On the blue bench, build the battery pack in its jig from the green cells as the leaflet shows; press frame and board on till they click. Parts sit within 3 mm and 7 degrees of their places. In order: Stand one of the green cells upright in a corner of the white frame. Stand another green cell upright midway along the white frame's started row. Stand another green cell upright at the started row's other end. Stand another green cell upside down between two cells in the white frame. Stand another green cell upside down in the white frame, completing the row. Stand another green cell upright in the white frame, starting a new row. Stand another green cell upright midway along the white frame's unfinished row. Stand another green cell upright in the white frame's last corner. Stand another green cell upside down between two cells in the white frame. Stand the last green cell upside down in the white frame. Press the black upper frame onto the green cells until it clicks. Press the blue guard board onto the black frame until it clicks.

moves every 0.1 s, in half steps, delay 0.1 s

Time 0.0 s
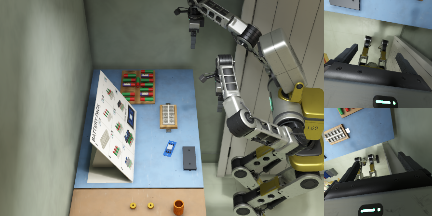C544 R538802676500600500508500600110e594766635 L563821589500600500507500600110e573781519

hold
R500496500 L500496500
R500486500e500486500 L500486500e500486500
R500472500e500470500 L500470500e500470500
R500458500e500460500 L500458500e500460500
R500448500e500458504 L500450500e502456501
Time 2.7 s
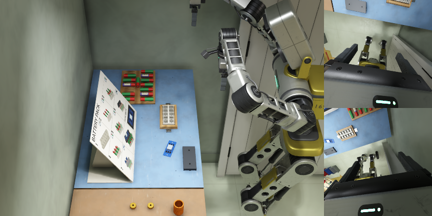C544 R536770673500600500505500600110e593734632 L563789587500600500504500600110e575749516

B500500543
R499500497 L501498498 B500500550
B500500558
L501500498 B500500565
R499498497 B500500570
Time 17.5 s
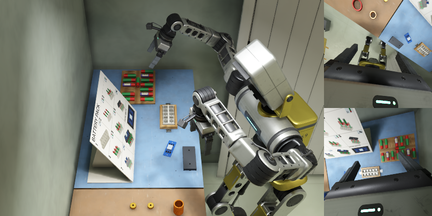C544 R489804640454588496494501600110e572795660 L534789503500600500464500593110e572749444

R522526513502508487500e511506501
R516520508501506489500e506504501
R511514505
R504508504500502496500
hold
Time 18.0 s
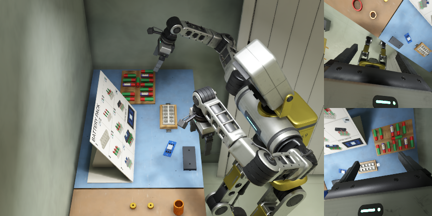C544 R493810642462592499499500600110e573796660 L534789503500600500464500593110e572749444

R500500500
hold
hold
R499514511500500500460
R499530524500500500460
R497546537501500498460
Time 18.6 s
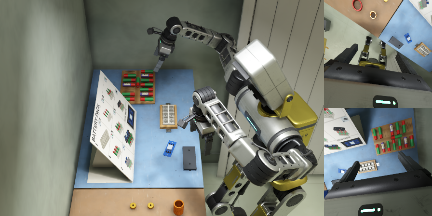C544 R493812644463593500499500600092e575796661 L534789503500600500464500593110e572749444

R496556543501500498460
R496564549499502497460
R496572554499502497489e516512499
R496578558
R495578560501500498500
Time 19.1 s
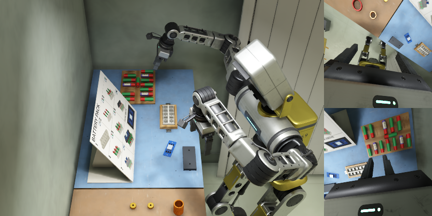C544 R492829657465594499500501600027e581798661 L534789503500600500464500593110e572749444

R496578558
R496578554
R496574549
R496566543
R496556534e489512499
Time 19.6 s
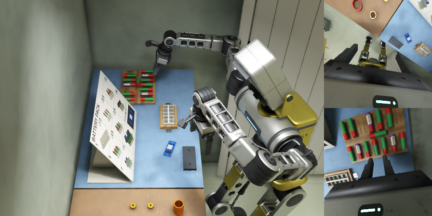C544 R491850671466594500500500600027e581798661 L534789503500600500464500593110e572749444

R498546526e494508499
R498526513e498504499
R500508504
hold
hold
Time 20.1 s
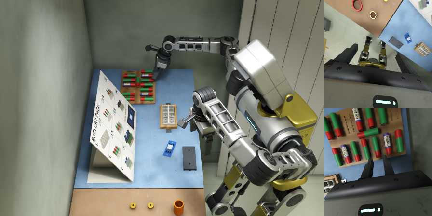C544 R491858676466594500500500600027e580800660 L534789503500600500464500593110e572749444

R498520499500498500496
R498538499500496500500
R500540500500496500500
R500530500
R500518500
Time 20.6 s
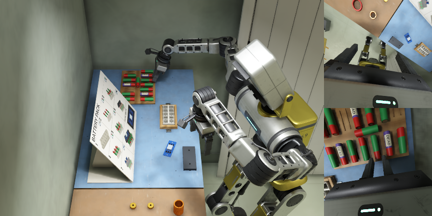C544 R490865676466594499498500600023e578800660 L534789503500600500464500593110e572749444

R500508500
hold
hold
R500500500500500500490
hold
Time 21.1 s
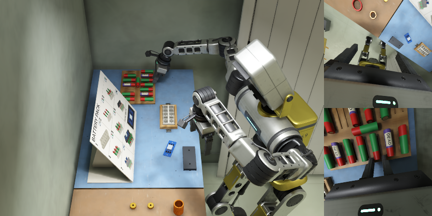C544 R490866676465594499498500600021e578800660 L534789503500600500464500593110e572749444

hold
hold
R500498500499500497500
R501490498494506490500
R500480496487514485500
R502470487484518479500
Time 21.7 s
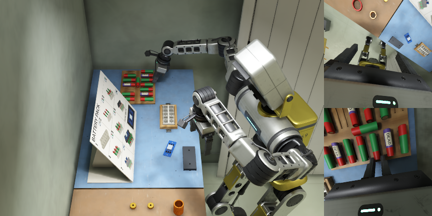C544 R490864676471596496503505600017e575799660 L534789503500600500464500593110e572749444

R504464479480520477500
R507460472479522474500
R508458466479522474500
R508460457479522474500
R511462452479522474500
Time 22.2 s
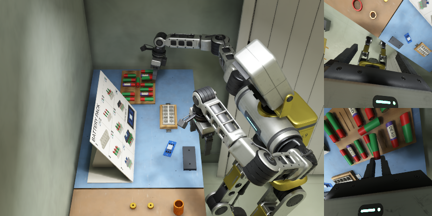C544 R492855669490598483523519596017e566796659 L534789503500600500464500593110e572749444

R512466444479520474500
R512470439478520473500
R512474435478522473500
R514476431479522474500
R514478427479520476500
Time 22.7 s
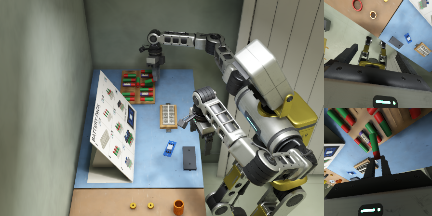C544 R495846653508593464547528584017e561794658 L534789503500600500464500593110e572749444

R514482427479522476500
R515486425479522474500e497506496
R515490425479522474500
R515490425477522475500
R517494426478522473500
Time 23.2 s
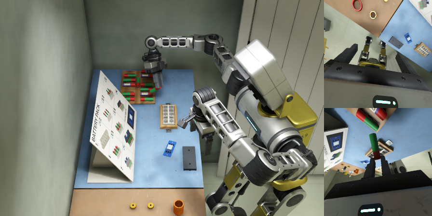C544 R499842632520581444569529566017e560795658 L534789503500600500464500593110e572749444

R513496428479522474500
R512500430479520476500
R512502435479520476500
R512502439479522474500
R512504444479522474500
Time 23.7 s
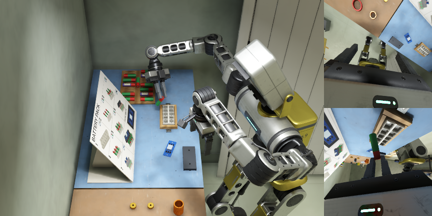C544 R503842614524562426586521546017e560795658 L534789503500600500464500593110e572749444

R512506450479522476500
R508508457479522476500
R507510463479522474500
R505512471480520477500
R504512482485516481500
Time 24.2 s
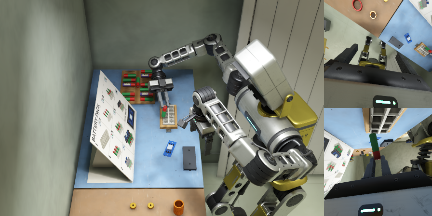C544 R505844601520541411597505524017e561795658 L534789503500600500464500593110e572749444

R502508492492508489500
hold
R500500500500500500500
hold
R500500500
R501504498
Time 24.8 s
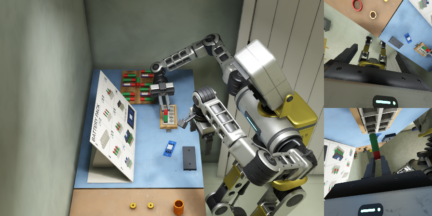C544 R506845600517535408598500518017e560795658 L534789503500600500464500593110e572749444

R501510498
R501512498
R500512500
R500512500
R500512500
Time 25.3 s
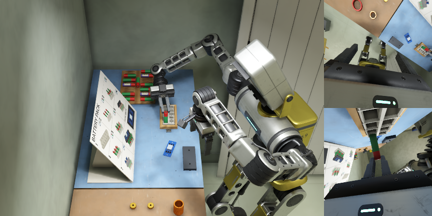C544 R506848599517534408598500518017e559795658 L534789503500600500464500593110e572749444

R500512500
R500510500
hold
hold
R500500500500500500510
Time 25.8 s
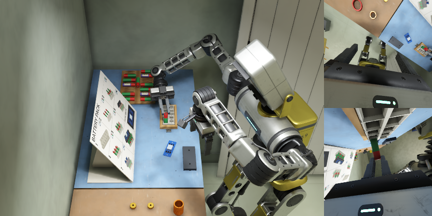C544 R506850599517535408598500518017e558795657 L534789503500600500464500593110e572749444

R500500500500500500506
hold
R499500502504496504500
R499500506510490512500
R496500513515484519500
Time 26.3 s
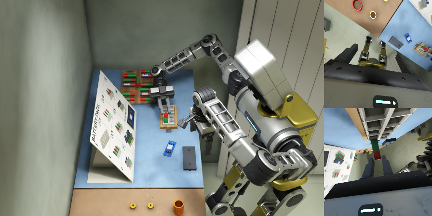C544 R506850600519538410598503522023e558795657 L534789503500600500464500593110e572749444

R491500522519480525500
R485500530521478526500
R480500539522478527504
R477500547523480525500
R474500552521480524500
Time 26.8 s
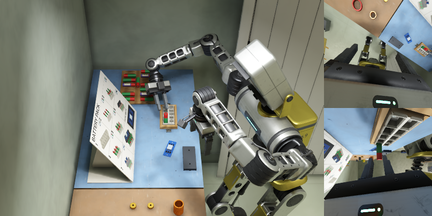C544 R501850609523560423589519542027e557794657 L534789503500600500464500593110e572749444

R470500556521478526500
R465502561521478526500
R463502564521478524500
R462502568521478524500
R459502569522480527500
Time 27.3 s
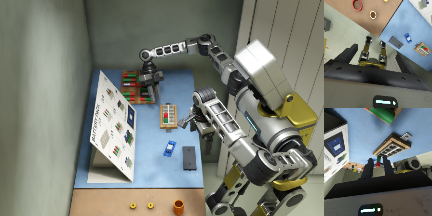C544 R492851626521578442572528563027e551793655 L534789503500600500464500593110e572749444

R458504571522480527500
R457504573522480527500
R457504573521478524500
R457504573521478524500
R456506570522480527500
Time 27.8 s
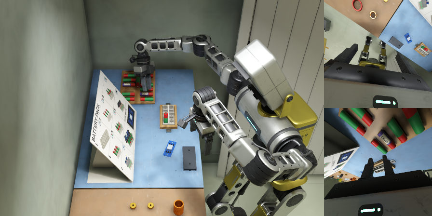C544 R480852647508593464549528583027e545792652 L534789503500600500464500593110e572749444

R458506571522480527500e484490492 Le500500500
R460506567522478527500
R460506563522478527500
R463510560523480525500
R465508556521480526500
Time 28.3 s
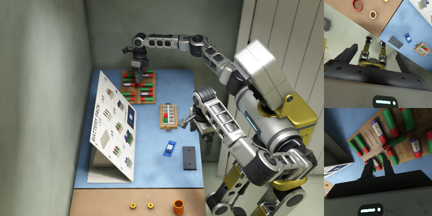C544 R470853663492598482527520594027e542791650 L534789503500600500464500593110e572749444

R470508552521480526500
R474510543522480527500
R478512536522478527500
R481512529520480523500
R488512521517484520500
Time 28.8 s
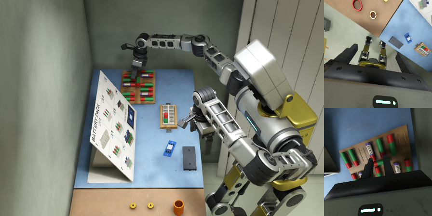C544 R463856674471596497505505600027e546792653 L534789503500600500464500593110e572749444

R492510512512490513500
hold
hold
R499518502500498500500
R499536502499496502500
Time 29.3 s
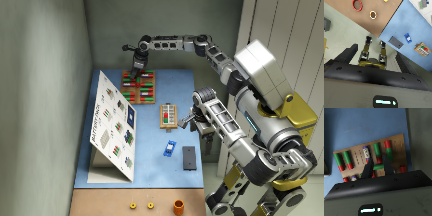C544 R462859676466594500500500600027e548793653 L534789503500600500464500593110e572749444

R499540502
R500530500500498500500
R500518500
R500510500
hold
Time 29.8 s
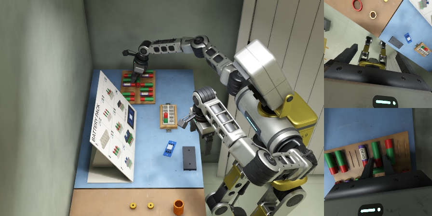C544 R462866676466594499498500600027e546793652 L534789503500600500464500593110e572749444

hold
R500498500500500500486
hold
hold
R500500500
R500498500498502499500
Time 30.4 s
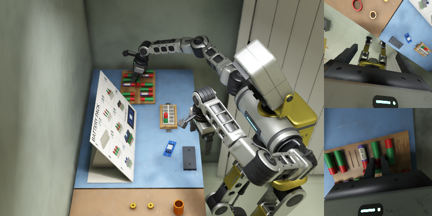C544 R462866676466594499498500600017e546793652 L534789503500600500464500593110e572749444

R501490498493508492500
R500480496487514485500
R504472488484518479500
R509468482481520475500
R512464475479520474500
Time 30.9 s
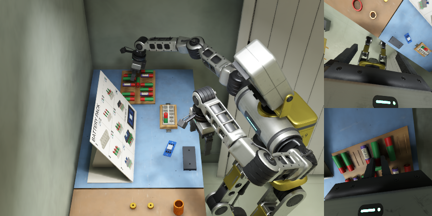C544 R463860674479597492512511599017e538793648 L534789503500600500464500593110e572749444

R518464469479520474500
R523468462479522474500
R528470458478522473500
R532472453478522473500
R535476448479520474500e510486507 Le500500500
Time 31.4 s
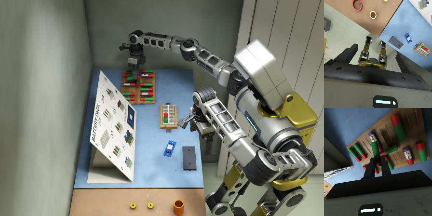C544 R469852663500597474536524590017e533791643 L534789503500600500464500593110e572749444

R538480445479520476500
R542482443477522475500
R544484439478522473500
R543486436479520474500
R543490436479520474500
